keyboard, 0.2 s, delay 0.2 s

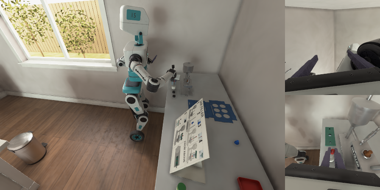R 298 714 1185, 28 70 66, 92 0 -39, 15. L 71 495 1466, 39 -77 -50, -76 -58 29, 128. Base. Camera 823, -3 60 80, 100 6 0

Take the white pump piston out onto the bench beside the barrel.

R> d1 f3 s1 x15
